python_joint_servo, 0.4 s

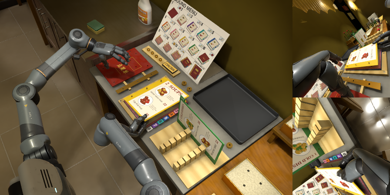R joints 104 10 -76 88 -140 85 77, 525 230 67, 93 34 12, 19 -19 -96, 0, tips 17 39 123, 24 53 123, 6 52 124, -13 51 120. L joints 6 100 -8 62 -16 71 101, 535 530 145, 37 -32 -87, -65 58 -49, 96, tips 17 13 122, 29 -106 123, 6 -107 125, -18 -107 121. Torso joints 450. Base. Camera 222 -327 1042, 30 53 -79, 87 -49 -1
right.servo_j([1.813, 0.180, -1.334, 1.531, -2.439, 1.486, 1.340])
right.gripper.move(0.000)
right.move_thumb(0.017, 0.039, 0.123)
right.move_index(0.024, 0.053, 0.123)
right.move_middle(0.006, 0.052, 0.124)
right.move_ring(-0.013, 0.051, 0.120)
left.servo_j([0.105, 1.738, -0.146, 1.084, -0.285, 1.240, 1.760])
left.gripper.move(0.096)
left.move_thumb(0.017, 0.013, 0.122)
left.move_index(0.029, -0.106, 0.123)
left.move_middle(0.006, -0.107, 0.125)
left.move_ring(-0.018, -0.107, 0.121)
torso.move(0.450)
base.move(0.000, 0.000, 0.000)

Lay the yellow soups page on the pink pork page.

right.servo_j([1.812, 0.157, -1.293, 1.444, -2.321, 1.511, 1.222])
right.move_thumb(0.023, 0.076, 0.102)
right.move_index(0.022, 0.033, 0.113)
right.move_middle(0.006, 0.041, 0.119)
right.move_ring(-0.013, 0.049, 0.119)
left.servo_j([0.104, 1.738, -0.145, 1.085, -0.285, 1.240, 1.760])
